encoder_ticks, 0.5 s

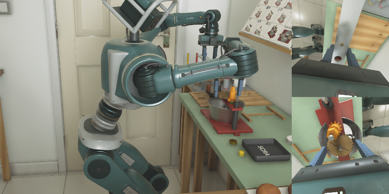R joints 105 17 -94 95 -76 89 -11, 428 -13 130, 0 1 -100, -100 4 0, 92. L joints 125 51 -104 102 -66 98 -42, 431 242 219, 0 0 -100, 100 -3 0, 39. Torso joints 264. Base. Camera -144 -1285 579, 16 93 -33, 99 -17 1
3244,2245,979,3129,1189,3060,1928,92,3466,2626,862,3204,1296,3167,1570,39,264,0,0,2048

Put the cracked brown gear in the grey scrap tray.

3244,2245,979,3128,1188,3060,1925,68,3467,2626,862,3203,1296,3168,1571,30,264,0,0,2048
